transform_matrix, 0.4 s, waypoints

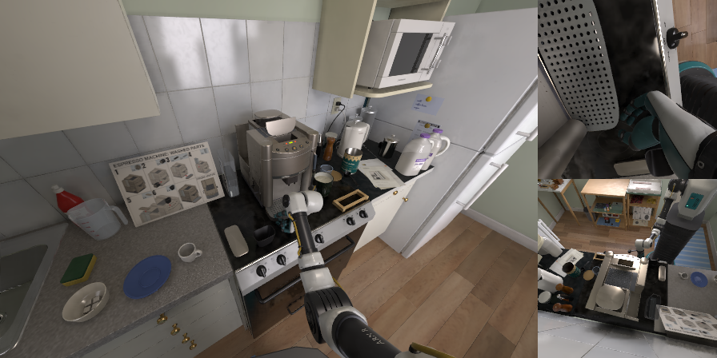R 601 -165 954, 55 71 -45, -24 -38 -89, 15, tips 15 32 124, 24 63 125, 6 62 125, -10 40 66, -21 39 59. Base. Camera 89 -37 1576, 78 -14 -60, -18 -98 -1
matrix: 0.803 -0.237 0.547 0.601 -0.595 -0.382 0.707 -0.165 0.042 -0.893 -0.448 0.954; gripper: 0.015; thumb: 0.015 0.032 0.124; index: 0.024 0.063 0.125; middle: 0.006 0.062 0.125; ring: -0.010 0.040 0.066; little: -0.021 0.039 0.059
base: 0.000 0.000 0.000

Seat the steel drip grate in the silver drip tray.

matrix: 0.604 -0.353 0.714 0.601 -0.796 -0.306 0.522 -0.177 0.034 -0.884 -0.466 0.954; index: 0.023 0.062 0.125; little: -0.022 0.039 0.059
